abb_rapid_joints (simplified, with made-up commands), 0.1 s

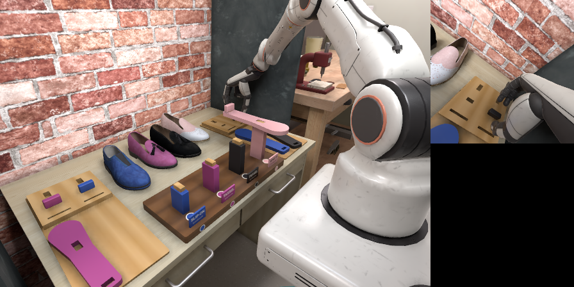R joints 41 55 67 31 43 -82, 709 -425 77, 0 0 -100, 100 1 0, 53, tips 21 29 176, 34 103 178, 9 103 178, -14 57 94, -30 55 85. Torso joints 508. Base. Camera 28 453 495, 60 -64 -48, -73 -68 0
MoveAbsJ [41.0,54.8,66.6,30.7,42.9,-82.0], v10, fine, tool0;
g_MoveTo 52.6;
Set_thumb [21.4,29.5,176.5];
Set_index [33.9,103.3,178.1];
Set_middle [8.8,103.4,177.7];
Set_ring [-13.9,57.1,93.8];
Set_little [-29.9,55.2,84.5];
Set_torso [508.1];
Set_base [0.0,0.0,0.0];

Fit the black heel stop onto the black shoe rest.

MoveAbsJ [41.0,55.3,66.5,31.0,42.7,-82.2], v20, fine, tool0;
g_MoveTo 50.8;
Set_thumb [21.5,31.6,176.5];
Set_index [33.9,100.8,178.1];
Set_middle [8.8,101.4,177.7];
Set_ring [-13.9,57.1,93.7];
Set_little [-29.5,55.3,84.7];
Set_base [-0.1,-0.1,0.0];
